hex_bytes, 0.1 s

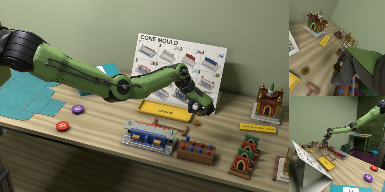R 234 1060 1377, 0 100 0, 96 0 -28, 14, tips 18 25 107, 19 62 108, 6 45 63, -10 42 56. Base. Camera 1180, 0 57 82, 100 -1 0

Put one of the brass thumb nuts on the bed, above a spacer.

77175A8298037F28C2FFF800800800800800800800800800800800800800800800
